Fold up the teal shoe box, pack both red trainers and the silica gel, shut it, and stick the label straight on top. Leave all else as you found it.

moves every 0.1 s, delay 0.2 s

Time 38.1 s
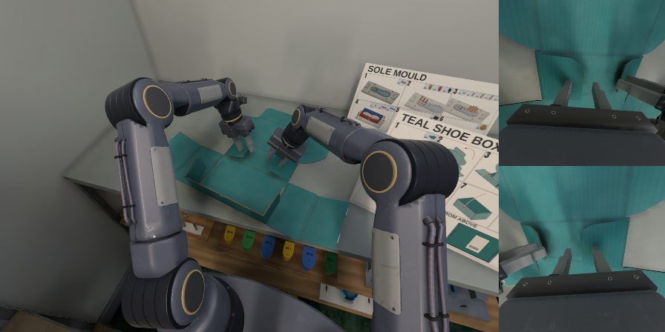C551 R519652378469593517582536455041e554565298 L496652391531593483582464455040e448565335 E523550

hold
hold
hold
R501498499 L500498499
R505489496 L495488502
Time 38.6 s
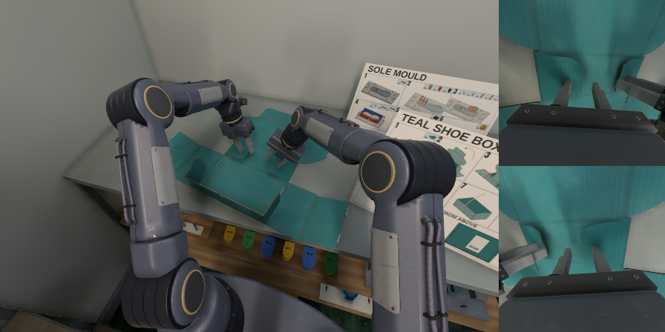C551 R519653378469593517582536455041e554565299 L496652391532593483582464455040e448565335 E523550

R511479493500500500494 L489478505501500501494
R518474487498500498500 L482474509502500504500
R522477483495500495500 L477478512502501508500
R518485480492499493500 L479488513502501512500
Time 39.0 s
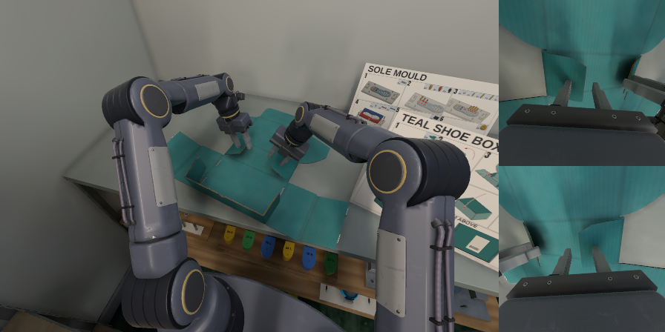C551 R524645375471594515583533454041e557561295 L490644394528595484583468455034e447563334 E523550

R513492479489499491500 L483498511502501515500
R510496478487499489500 L486502510502501518500
R508497478487499489500 L486503510501501518500
R507499480486499492500 L489507507498501516500
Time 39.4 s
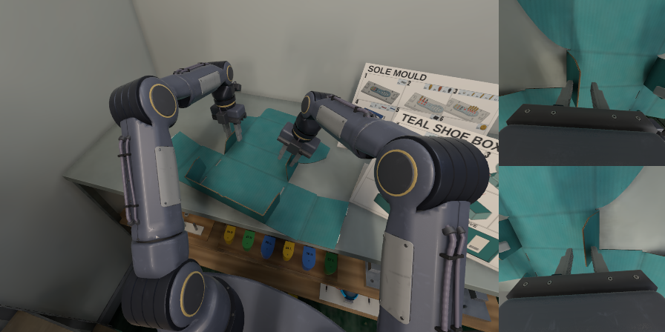C551 R529641367484599500586514452035e554558293 L482643399506599486587488453034e453564335 E523550

R507501483485499495500 L492512504494501515500
R504504489486499500500 L496516500490501512500
R501506494488499503500 L498516498489501509500
R500505497493500503500 L499510497493500505500
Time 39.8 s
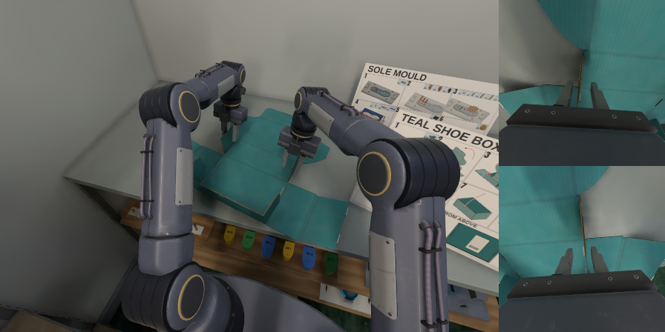C551 R531642361489597480588501452035e551563297 L479649401487596476588500452034e462572341 E523550

R500501498
R500498498500500501500 L500498498500500500500
hold
hold
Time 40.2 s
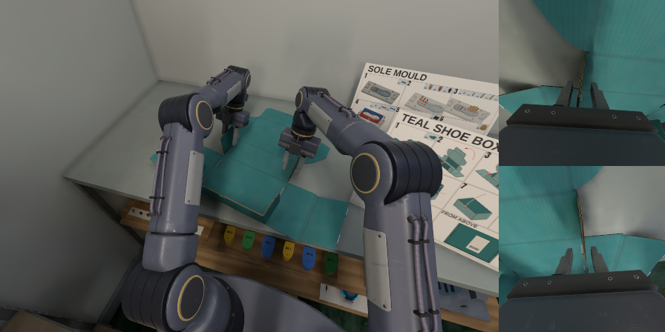C551 R531643361487596476588500452035e552567300 L479650401484595472588500452034e465577344 E523550

hold
hold
hold
R500499498
hold
hold
hold
L500499498
L500499498500500500466
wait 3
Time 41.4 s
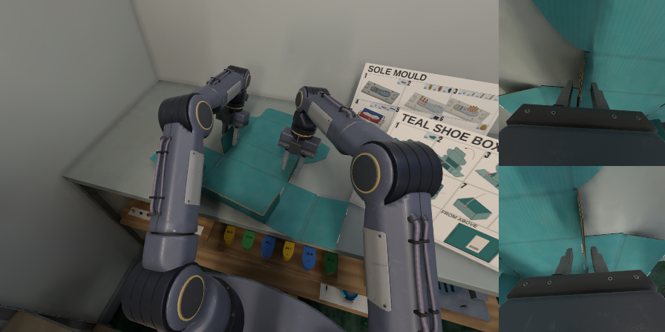C551 R531643361487596476588500452035e552567300 L479651401484595472588500452034e465577344 E523550

hold
hold
L500498498501500500500
L500497497504500498500
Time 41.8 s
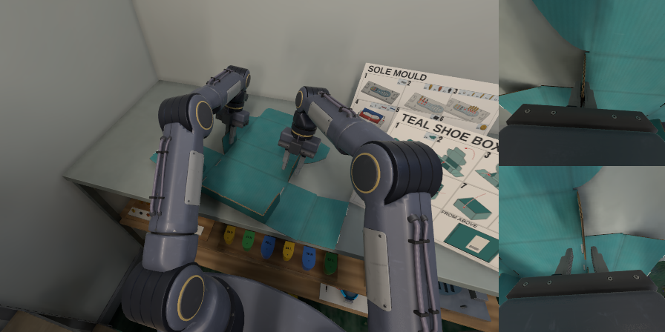C551 R531643361486596476588500452035e552567300 L479651401484595472588500452003e465577344 E523550

L499495496509500495500
L498494495513500493500
L498493494515500492500
L498492494517500490500
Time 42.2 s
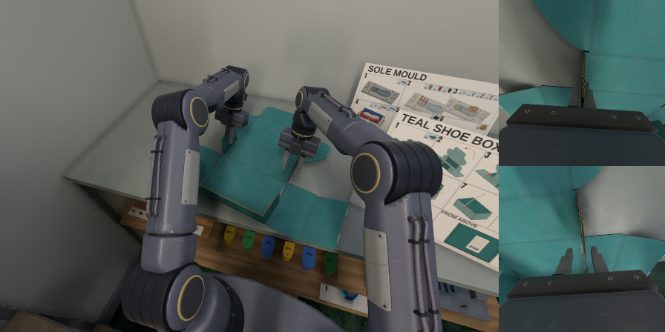C551 R531643361486596476588500452035e552567300 L478649399490598482588500452002e460568339 E523550

L498492493518500489500
L497493493519500489500
L497494492519500490500
L497495493518500490500
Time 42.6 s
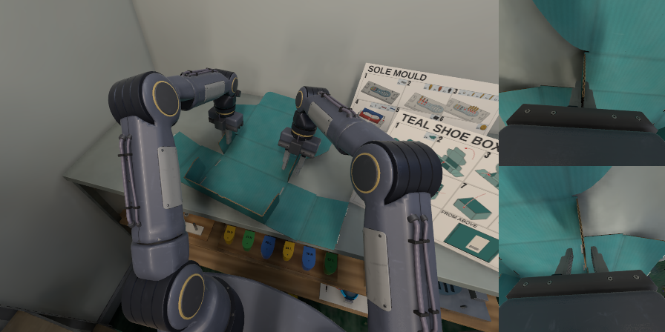C551 R531643361486596476588500452035e552567300 L477647397503600506588500452002e449555327 E523550

L497496493517500491500
L497496494515500492500
R500499499500500500466 L498496495512500494500
L499497497507500496500
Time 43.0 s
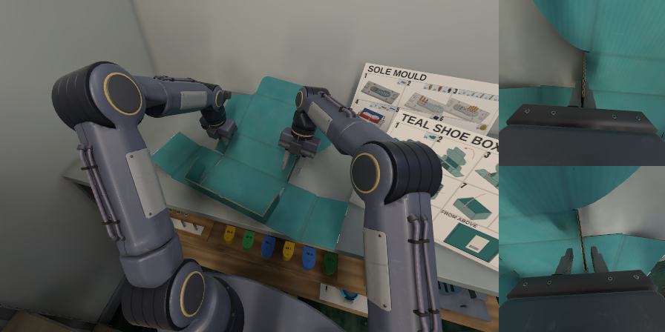C551 R531643361486596476588500452035e552567300 L476645395514595526588500453002e442548316 E523550

hold
R501500499
hold
L501499499
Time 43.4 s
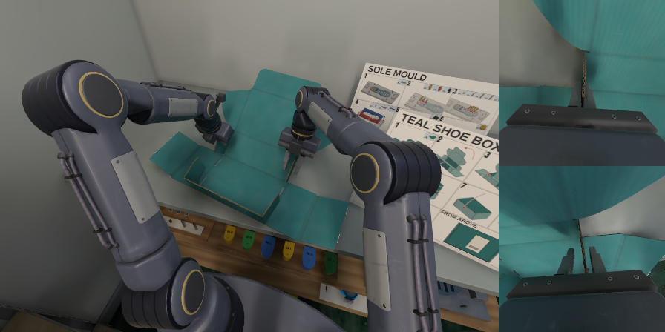C551 R531643361487596476588500452015e552567300 L475645394518593533588500452002e440547313 E523550

L501499499502500499521
hold
hold
hold
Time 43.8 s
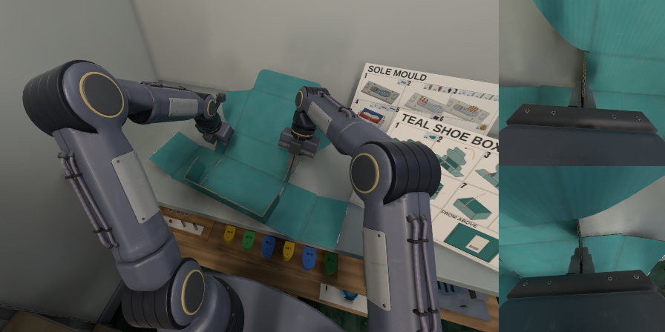C551 R531643361487596476588500452003e552567300 L475645394518592534588500452002e440546313 E523550

hold
hold
L500497498500500500527
L499486495497500501500
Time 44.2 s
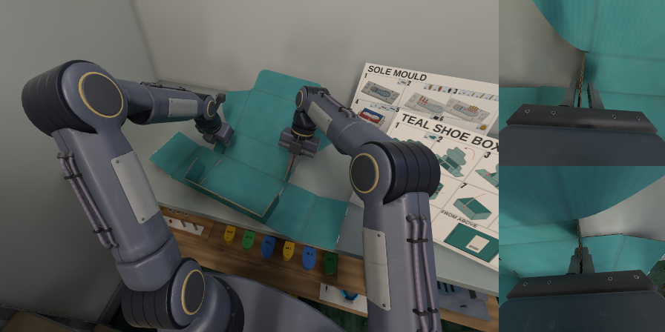C551 R531643361486596475588500452003e552568300 L475645394519592534588500452023e440546313 E523550

R500499499502500499500 L497473492495502503540
R499499497505500497500 L492464485492508507530
R498499495509500495500 L488462478489514510500
R498499493512500494500 L486468475488521511500
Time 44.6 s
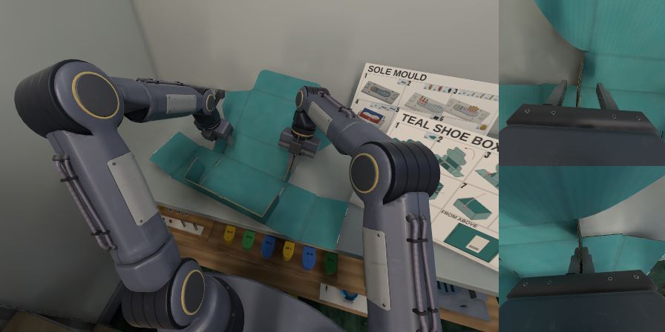C551 R531643361487596476588500452003e551566299 L474638392516594529587500450071e440544309 E523550

R498499492514500492500 L484475473488527511500
R497500492516500491500 L484482474489529511500
R496501492517500491500 L485484476490530511500
R496501491517500491500 L489490481494531507500
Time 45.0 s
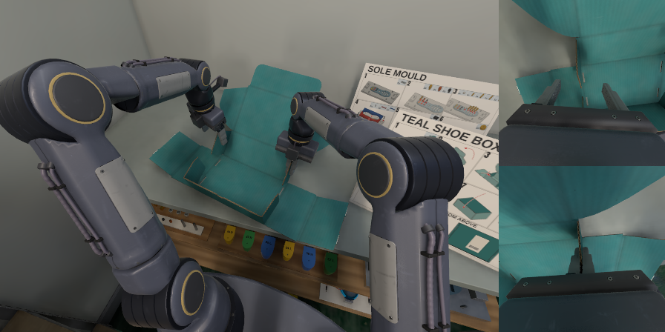C551 R530643359496600492588500452003e548555290 L468626382507599509566502425080e438542305 E523550

R496502491517500490500 L492496486497533504500
R496502491517500490500 L494500489499533501500
R496503492517500490500 L496501490500533500500
R497504493516500491500 L496501490500533500500
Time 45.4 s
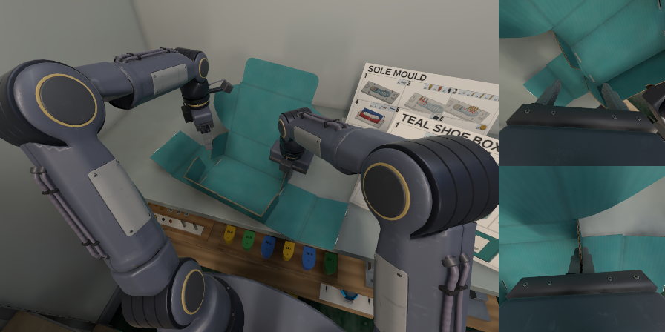C550 R528644355508598516588501452003e541547279 L463622375500600500526500404080e437542304 E523550

R497503493514500492500 L496501490500533500500
R498503494512500493500 L496501491500532500500
R498502495510500494500 L496502491501531500500
R499501497506500496500 L497507493501522500500
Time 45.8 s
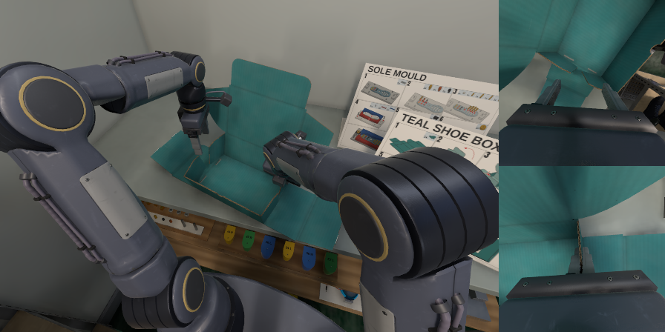C550 R527646353520591537588500452003e529545270 L461623371500600500479500402080e436541301 E523550

L499513495500513500500
L500511498
L500504498
hold
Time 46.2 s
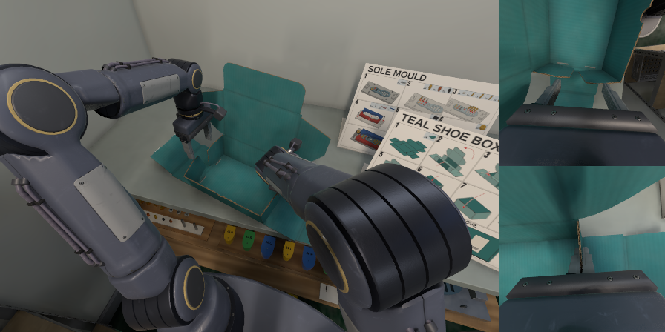C551 R526647352523587543588500452003e525545268 L460628369500600500452500412080e435541300 E523550

hold
L500504500500501500500
R501499499501500500500 L499510502500502500500
L500512503e496505509
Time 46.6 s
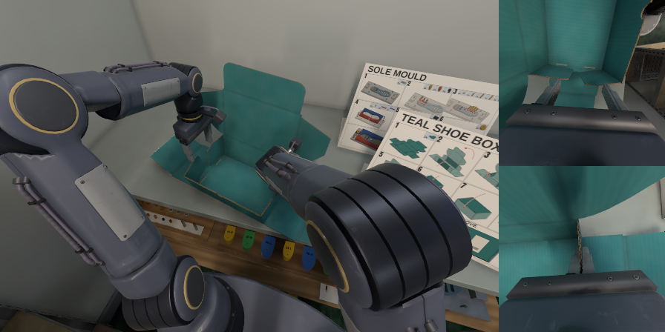C550 R526646352523587543588500452003e525545268 L460628369500600500452500412080e435541301 E523550

L503510503
L505507506
L506506507
L504508506
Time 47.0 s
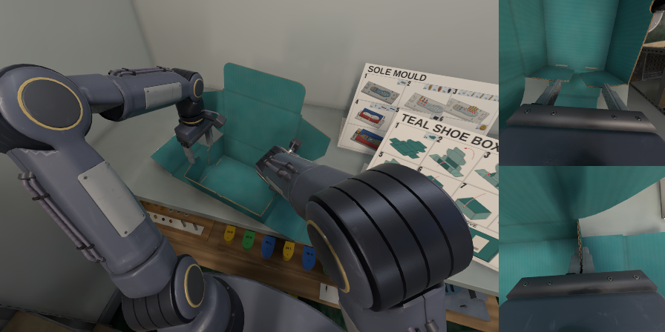C550 R526647352523587543588500452003e525545268 L461633372500600500451500413080e434543304 E523550

R500499499501500500533 L502510502
hold
L499507497
hold
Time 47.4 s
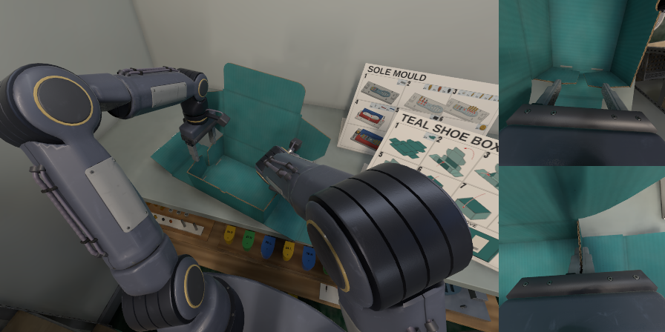C550 R526647352523587543588500452003e525545268 L462634374500600500451500413078e434545307 E523550

hold
hold
R500498499
R498488495
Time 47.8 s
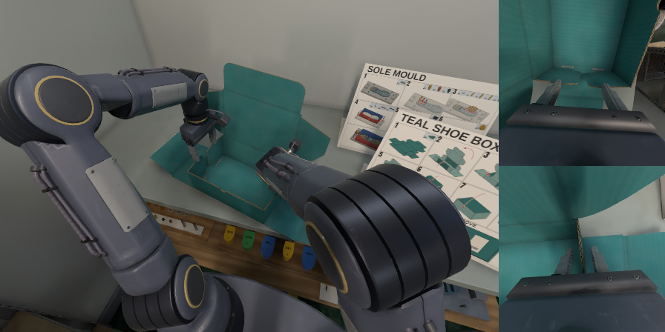C550 R526647352523587543588501452036e524545268 L462634374501600500451501413079e434545307 E523550

R496475490500500500540
R496465485500500500540
R500463480498500501540
R516473472495500505540
